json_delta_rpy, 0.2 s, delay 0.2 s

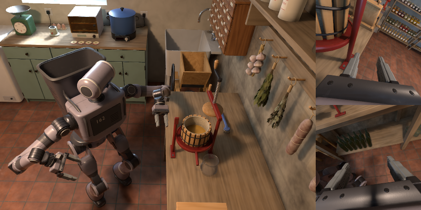R 320 -323 128, 46 59 -67, 73 -68 -10, 94. L 431 202 174, 72 -55 -42, -51 -83 20, 46. Camera 1098 -531 1195, -52 54 -66, 70 71 3

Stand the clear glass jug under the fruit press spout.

{"right": {"position": {"x": 0.0, "y": -0.1, "z": 0.0}}, "left": {"position": {"x": 14.3, "y": -15.8, "z": -10.0}, "rotation": {"roll": 0.4, "pitch": -1.6, "yaw": 4.6}}}
